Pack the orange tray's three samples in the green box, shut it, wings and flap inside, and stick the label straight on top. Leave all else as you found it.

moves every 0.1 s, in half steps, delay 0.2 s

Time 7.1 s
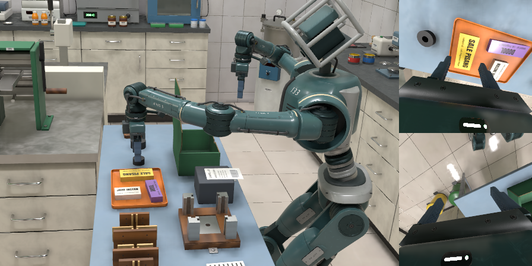C522 R547659750500600499488499401110e592633802 L454686640500600500521500402065e519635602

L498548494
L498546496
L500542498
L500538500
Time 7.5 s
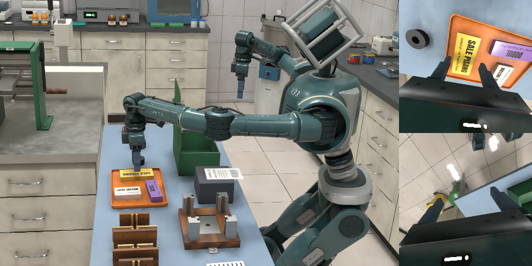C522 R547659750500600499488499401110e591634802 L454696639500600500521500402065e519638602

L500530500
L500516500
L500504500
hold
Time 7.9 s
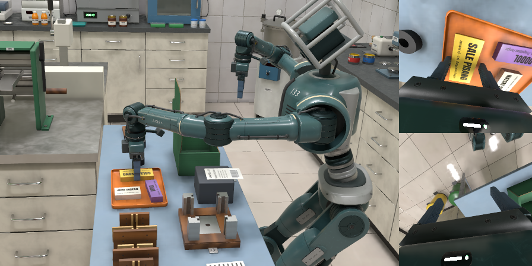C522 R547659750500600499488499401110e591634802 L454702639500600500521500402065e519642602

L500500500500500500496
L500500502
L500500502500500500496
hold
L500500500500500500496
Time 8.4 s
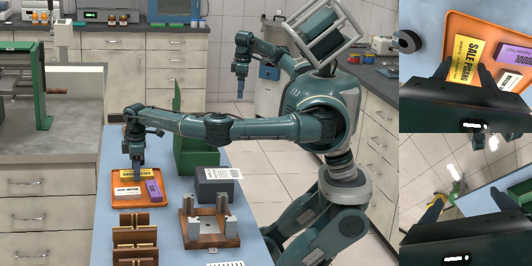C522 R547659750500600499488499401110e591634802 L454702639500600500521500402058e519642602

hold
L500500500500500500496
hold
L500500500500500500496
L500500500500500500505
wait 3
